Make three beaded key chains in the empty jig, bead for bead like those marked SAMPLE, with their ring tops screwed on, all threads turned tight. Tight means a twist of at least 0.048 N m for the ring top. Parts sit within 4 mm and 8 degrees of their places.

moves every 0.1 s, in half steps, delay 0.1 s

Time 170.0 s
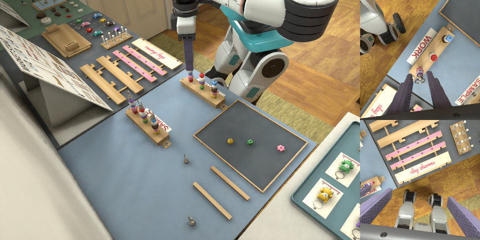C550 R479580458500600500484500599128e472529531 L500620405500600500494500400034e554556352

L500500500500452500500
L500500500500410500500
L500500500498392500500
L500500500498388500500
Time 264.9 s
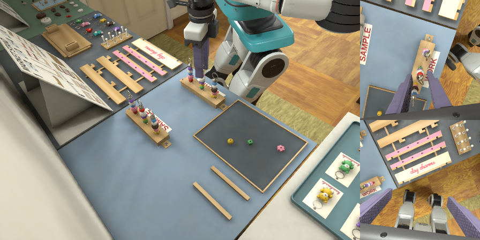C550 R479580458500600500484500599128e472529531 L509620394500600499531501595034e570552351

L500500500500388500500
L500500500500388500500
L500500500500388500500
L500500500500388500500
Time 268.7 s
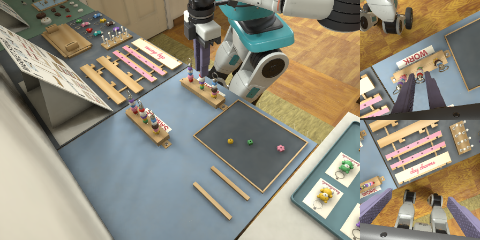C550 R479580458500600500484500599128e472529531 L509620394499600500530500404023e571552351

hold
L500500500500502500500
hold
hold
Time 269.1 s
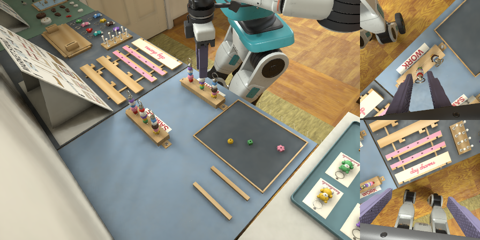C550 R479580458500600500484500599128e472529531 L509620394500600500511500401034e571552351

L500500500500492500500
L500500500500452500500
L500500500500410500500
L500500500500392500500
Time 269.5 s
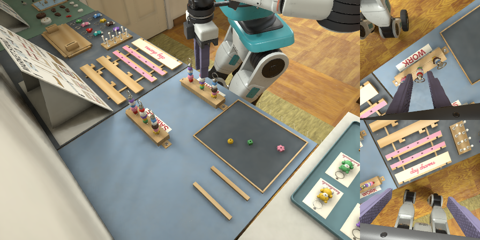C550 R479580458500600500484500599128e472529531 L509620394500600500535500407034e571552351

L500500500500388500500
L500500500500388500500
L500500500500388500500
L500500500500386500500
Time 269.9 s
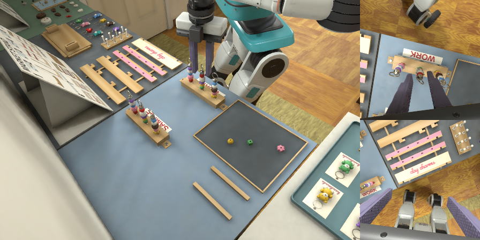C550 R479580458500600500484500599128e472529531 L509620394500600500594500465034e571552351

L500500500500386500500
L500500500500388498500
L500500500500388498500
L500500500500388500500
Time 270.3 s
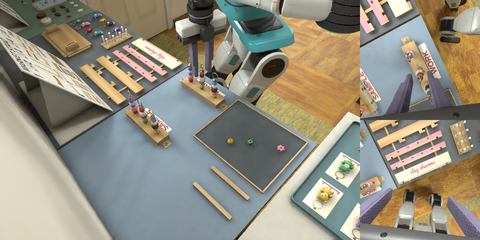C550 R479580458500600500484500599128e472529531 L509620394500600500587500548034e571553351

L502500500498388500500
L502500500500388500500
L500500500500388500500
L500500500500388500500
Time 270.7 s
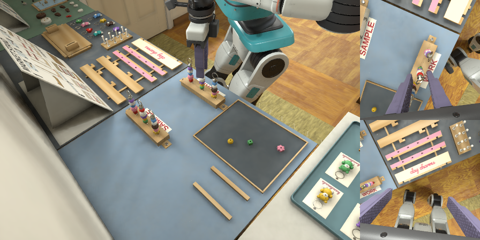C550 R479580458500600500484500599128e472529531 L509620394500600500520500598034e571552351

L498500500500388500500
L500500500500388500500
L500500500500388500500
L500500500500386500500
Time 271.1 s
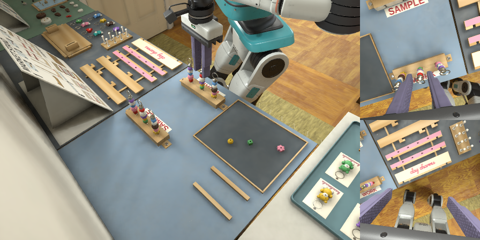C550 R479580458500600500484500599128e472529531 L509620394500600500439500580034e570553351

L500500500500386500500
L500500500500388500500
L500500500500396502475
L500500500500436502500
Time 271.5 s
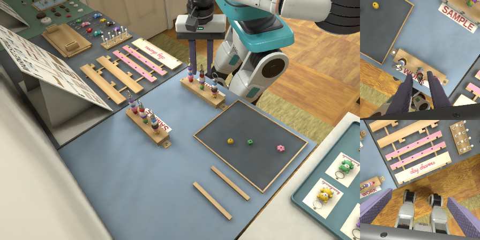C550 R479580458500600500484500599128e472529531 L509620394500600500400500506034e570553351

L500498500500478500500
hold
hold
hold
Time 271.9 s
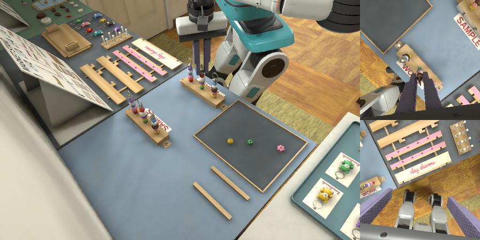C550 R479580458500600500484500599128e472529531 L509620394500600500401500487012e571552351

hold
hold
L500502500500548500495
L500502500502596500500
L500500500502612500504
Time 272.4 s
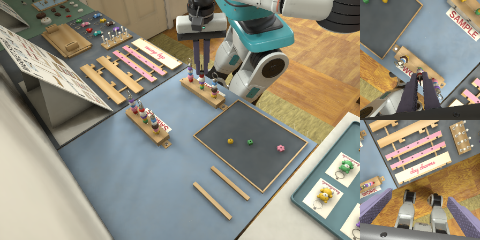C550 R479580458500600500484500599128e472529531 L509620394500600500401500513012e571552351

L500500500500612500500
L500500500500612500500
L500500500500612500500
L500500500500612500500
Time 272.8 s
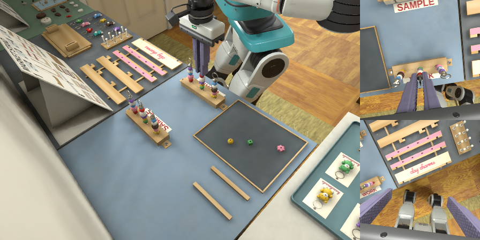C550 R479580458500600500484500599128e472529531 L509620394500600501445499583012e571552351

L500500500500612500500
L500500500500612500500
L502500500500612500500
L502500500500614500500
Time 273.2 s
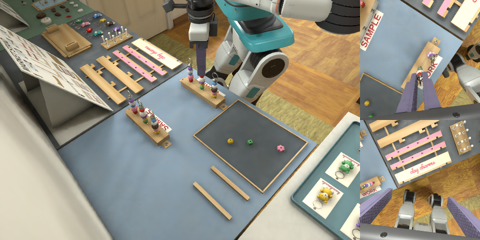C550 R479580458500600500484500599128e472529531 L509620394500600501527499596012e571553351

L500500500500614500500
L500500500500612500500
L500500500500612500500
L500500500500612500500
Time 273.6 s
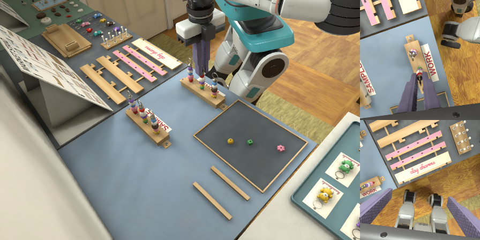C550 R479580458500600500484500599128e472529531 L509620394501600500591499543012e570553351

L500500500500612500500
L500500500500612500500
L500500500500612500500
L500500500500614500500
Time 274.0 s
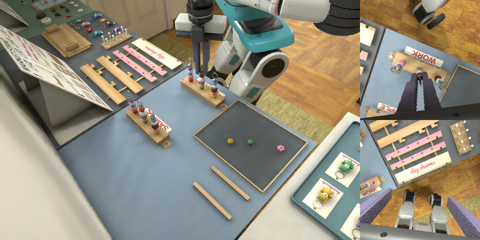C550 R479580458500600500484500599128e472529531 L509620394500600500591499459012e570554351

L500500500500614500500
L500500498500612500500
L500500498502604500522
L500500500500564500500
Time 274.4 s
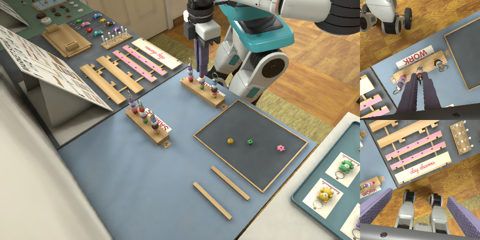C550 R479580458500600500484500599128e472529531 L509620394500600500529500404012e570553351

L500500500500522500500
hold
hold
hold
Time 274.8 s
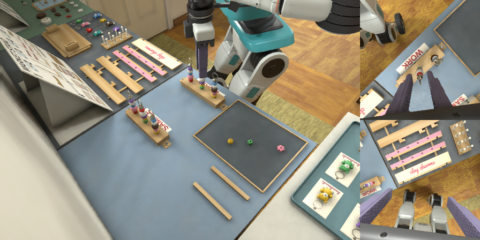C550 R479580458500600500484500599128e472529531 L509620394500600500510500401034e571553351

L500500500500492500500
L500500500500452500500
L500500500500410500500
L500500500500392500500
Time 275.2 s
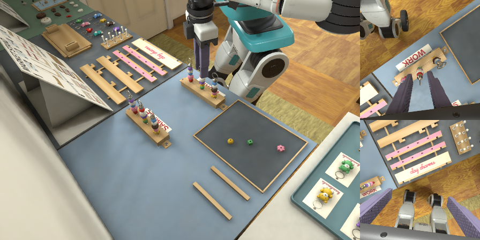C550 R479580458500600500484500599128e472529531 L509620394500600500545500411034e571553351

L500500500498388500500
L500500500498388500500
L500500500500388500500
L500500500500386500500
